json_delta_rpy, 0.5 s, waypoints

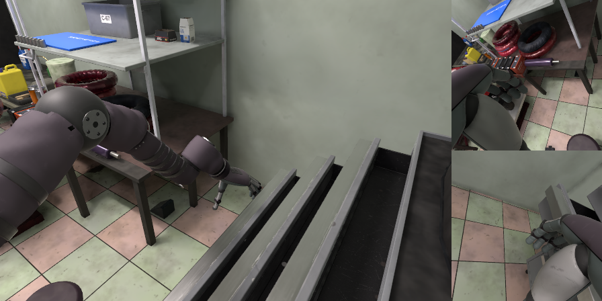R 592 -691 28, 0 0 -100, 26 -96 0, 114, tips 15 -25 137, 21 109 141, 4 109 141, -13 110 136, -28 108 120. L 560 -74 474, 0 0 -100, -100 0 0, 114, tips 15 24 137, 21 -109 141, 4 -109 141, -13 -110 136, -28 -111 118. Camera -87 -544 648, 84 -15 -53, -18 -98 -1

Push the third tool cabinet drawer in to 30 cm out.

{"right": {"position": {"x": -4.9, "y": -5.1, "z": 2.0}, "rotation": {"roll": 0.0, "pitch": -0.2, "yaw": -0.1}, "thumb": {"thumb_x": 0.0, "thumb_y": 0.3, "thumb_z": 0.1}, "index": {"index_x": 0.0, "index_y": -0.1, "index_z": 0.0}, "little": {"little_x": -1.2, "little_y": 6.6, "little_z": -3.8}}, "left": {"position": {"x": -0.1, "y": 1.1, "z": -0.3}, "rotation": {"roll": -0.1, "pitch": -0.1, "yaw": 0.1}}}
